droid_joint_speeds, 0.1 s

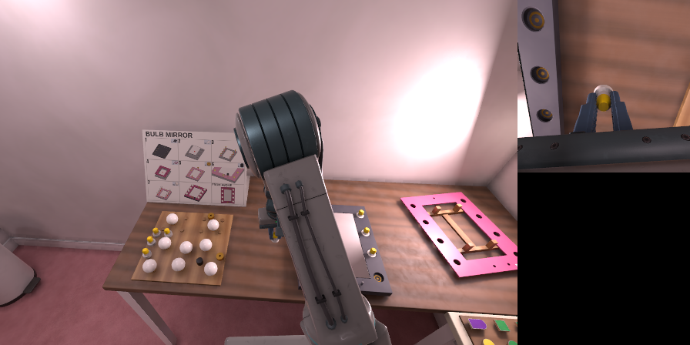R joints -32 35 -25 123 32 28 -22, 471 83 89, 1 1 -100, -8 100 0, 17. Torso joints 523. Base. Camera 7 149 781, 75 -2 -67, -2 -100 0

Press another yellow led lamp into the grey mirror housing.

[0.57, -0.20, 0.08, 0.35, -0.04, -0.21, -0.55, 1.00, 0.000, 0.000, 0.000, 0.00]
